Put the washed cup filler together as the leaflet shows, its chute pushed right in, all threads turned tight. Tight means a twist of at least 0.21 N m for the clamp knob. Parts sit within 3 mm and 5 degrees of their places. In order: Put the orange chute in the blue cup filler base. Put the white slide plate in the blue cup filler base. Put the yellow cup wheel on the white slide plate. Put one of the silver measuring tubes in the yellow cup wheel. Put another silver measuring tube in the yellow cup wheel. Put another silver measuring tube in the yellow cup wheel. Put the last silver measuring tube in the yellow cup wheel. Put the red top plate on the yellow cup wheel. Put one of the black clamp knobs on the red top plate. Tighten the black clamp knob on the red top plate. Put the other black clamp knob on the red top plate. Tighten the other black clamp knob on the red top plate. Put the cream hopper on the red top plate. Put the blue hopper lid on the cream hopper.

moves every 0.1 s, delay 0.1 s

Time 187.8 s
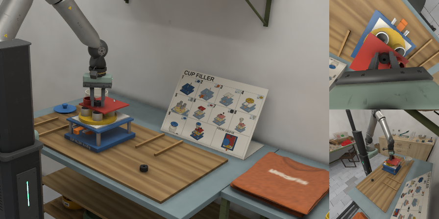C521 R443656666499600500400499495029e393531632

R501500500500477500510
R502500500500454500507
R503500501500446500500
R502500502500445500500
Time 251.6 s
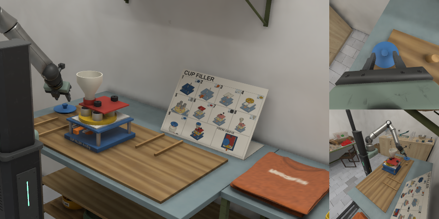C521 R393679741510576564599501484050e338565672

hold
R500501501
R501508503501500499500
R503516506502500498500
R502518508502500498500
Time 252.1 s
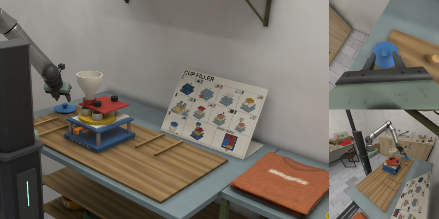C521 R393680742510575565599501484050e337567673

R502516508
R501513507
R501511505
R500506503
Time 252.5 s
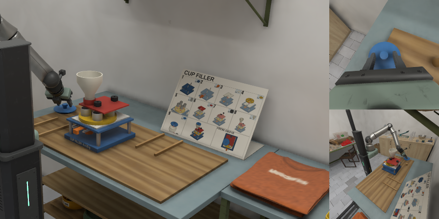C521 R394687745511574566599500484050e336575677

hold
hold
R500500500500500500460
R500500500500500500460
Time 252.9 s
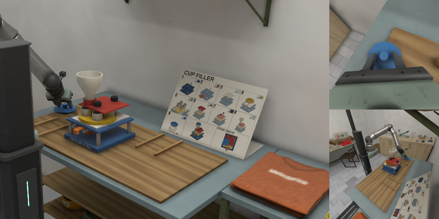C521 R394689746511574566599499484050e336577677

R500500500500500500465
hold
R500498500
R500488499
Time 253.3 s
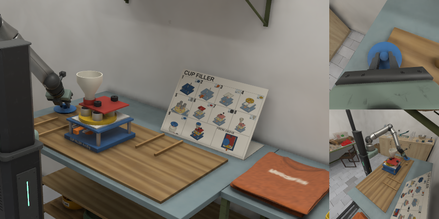C521 R394689746511574566599499484025e336577677

R501477498500501500500
R504469495500505500500
R508464491500511500500
R512459485500516500500
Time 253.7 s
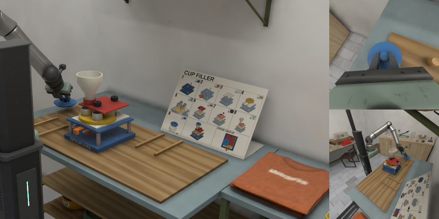C521 R395678745515574565598500478025e337569674

R514456482499519500500
R515455480499521500500
R515455480500521500500
R515455479500521500500
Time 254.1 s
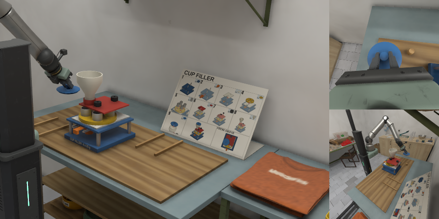C521 R401659736533574558587500451025e336551662

R516456477499522500500
R518457475499522500500
R519459473500522500500e512473469
R520462470500522500500e511477471
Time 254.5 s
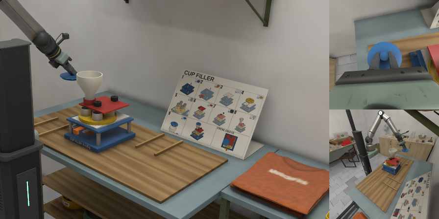C521 R409639726550575544566500425025e340536647

R522464467500522500500e509482473
R523468464500521500500e507485475
R524471462500521500500e507488478
R524475463500520500500e507490482
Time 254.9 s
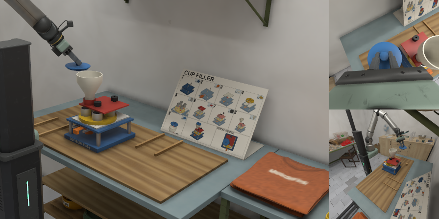C521 R419624710561575526539500408025e344527634

R522478466500519500500e507492485
R517483473499515500500e505495489
R512490480499511500500
R507501489500506500500
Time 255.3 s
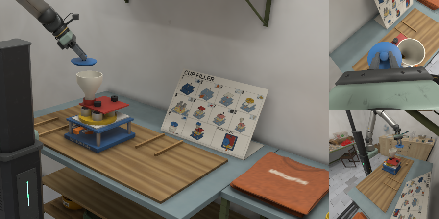C521 R427616697565576509514500401025e348523627

R503508496500503500500
R501507499
hold
hold
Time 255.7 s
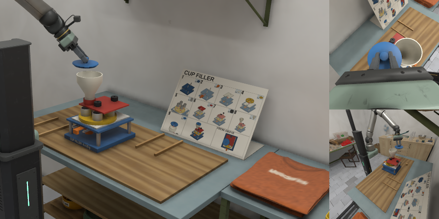C521 R428618695565576506510500400025e347524628

hold
R504501489
R508501477
R512501467501500499500
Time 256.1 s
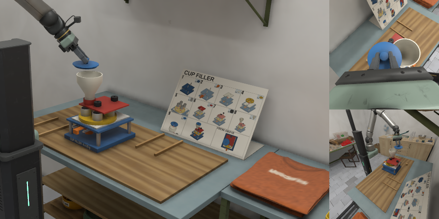C521 R430618691565576506510500400025e348523627

R513501464
R510501469
R508502477
R504502487
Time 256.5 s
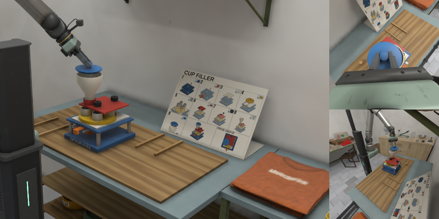C521 R435619677566575507510501401025e352520618

R502501494
R501501498
R500502499
R500503500
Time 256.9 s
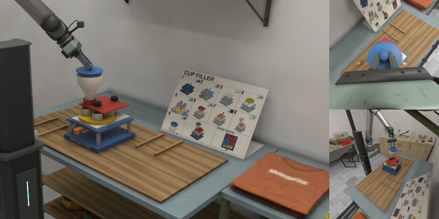C521 R436619675566575507510500400025e353519616

R500503500
R500504500
R500505500
R500504500
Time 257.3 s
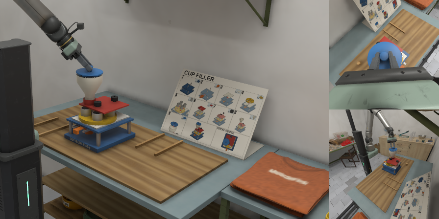C521 R436621675566575507510500400025e352520617

hold
hold
R500501500
R500503500
hold
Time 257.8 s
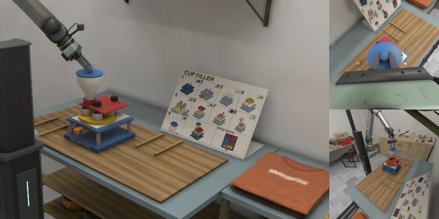C521 R436622675566575507510500400025e351520619

R500501500500500500515
hold
hold
hold
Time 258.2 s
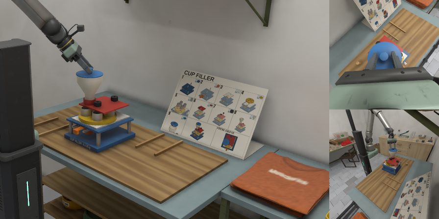C521 R436623675566575507510501400040e351520620

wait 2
R494492499
R488483499
R485477498
R483475498
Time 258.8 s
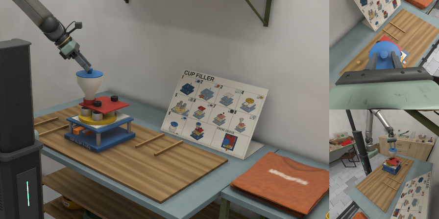C521 R433619674566575507510501401040e353518613

R482474498
R483474498500500500500
R487479499e536503472
R491485499
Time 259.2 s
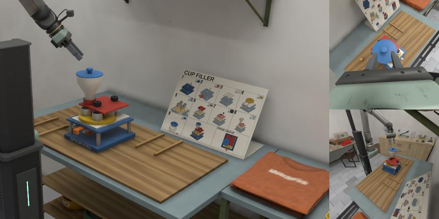C521 R425608674566575507510501401040e372516594

R495492500
hold
R500500500
hold
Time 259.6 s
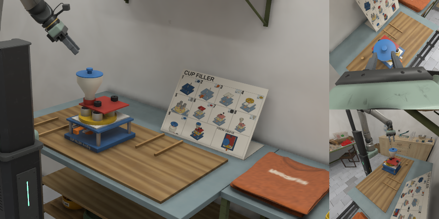C521 R423604673566575507510501401040e377517589

hold
hold
hold
hold
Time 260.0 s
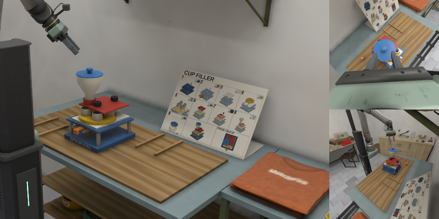C521 R423604673566575507510500401040e377517589

hold
hold
hold
hold
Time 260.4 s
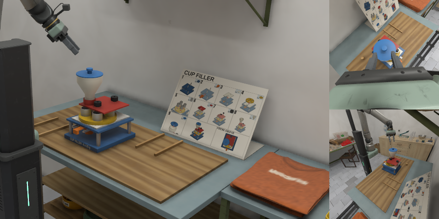C521 R423604673566575507510500401040e377517589

done
